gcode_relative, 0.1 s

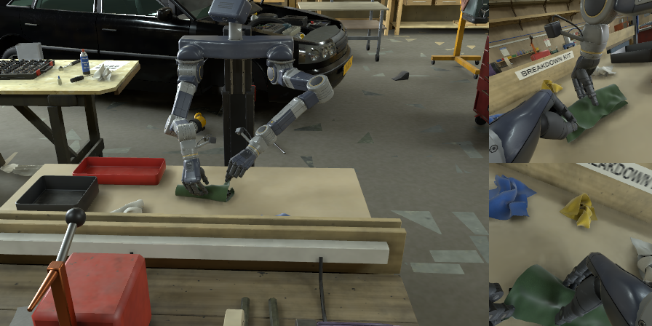R 657 -86 859, -23 32 -92, 96 -10 -27, 41, tips 11 -7 124, 21 49 125, 4 48 126, -13 50 121, -27 49 109. L 592 0 881, 15 -47 -87, -87 35 -34, 0, tips 13 -40 125, 17 -49 125, 6 -45 63, -10 -43 56, -22 -42 51. Base. Camera 2276 159 1744, -90 -5 -43, -5 100 -1

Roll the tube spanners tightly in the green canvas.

T1 G91 G1 X-0.8 Y0.1 Z0.2 A0.0 B0.0 C0.0 S40.5
T2 G91 G1 X-2.0 Y1.4 Z-0.2
